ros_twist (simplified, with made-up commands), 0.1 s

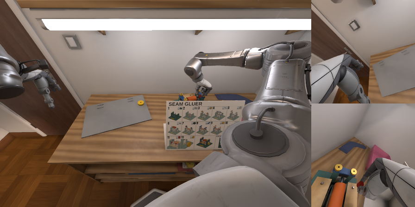R 466 -600 171, 1 2 -100, -55 -83 -2, 4, tips 16 37 134, 17 64 135, 7 48 68, -11 46 60. L 634 150 362, 0 0 -100, -100 0 0, 104, tips 9 10 133, 25 -112 135, 6 -113 135, -11 -113 131. Base. Head -30 44. Camera 126 -43 654, 62 -36 -70, -50 -86 0

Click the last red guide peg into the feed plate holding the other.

right_twist: {linear: {x: -0.013, y: -0.029, z: -0.142}, angular: {x: 0.00, y: 0.00, z: 0.00}}
right_gripper: {position: 0.000}
right_thumb: {thumb_x: 0.000, thumb_y: 0.009, thumb_z: -0.009}
right_index: {index_x: 0.000, index_y: 0.000, index_z: 0.000}
right_middle: {middle_x: 0.000, middle_y: 0.000, middle_z: 0.000}
right_ring: {ring_x: 0.000, ring_y: 0.000, ring_z: 0.000}
left_twist: {linear: {x: 0.000, y: 0.000, z: 0.000}, angular: {x: 0.00, y: 0.00, z: 0.00}}
left_gripper: {position: 0.104}
left_thumb: {thumb_x: 0.000, thumb_y: 0.000, thumb_z: 0.000}
left_index: {index_x: 0.000, index_y: 0.000, index_z: 0.000}
left_middle: {middle_x: 0.000, middle_y: 0.000, middle_z: 0.000}
left_ring: {ring_x: 0.000, ring_y: 0.000, ring_z: 0.000}
cmd_vel: {linear: {x: 0.000, y: 0.000}, angular: {z: 0.00}}
head: {pan: 0.00, tilt: 0.00}
